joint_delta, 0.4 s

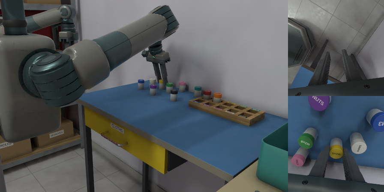R joints 110 -3 -117 62 105 -68 62, 763 80 822, 31 0 -95, -1 100 -1, 33. L joints 119 77 -94 123 109 -107 -2, 422 432 907, 0 0 -100, 77 64 0, 30. Torso joints 485. Base. Camera -170 -836 1155, 63 72 -30, 75 -66 1

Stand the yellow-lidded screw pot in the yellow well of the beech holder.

R508500509493506486492496 B500500500
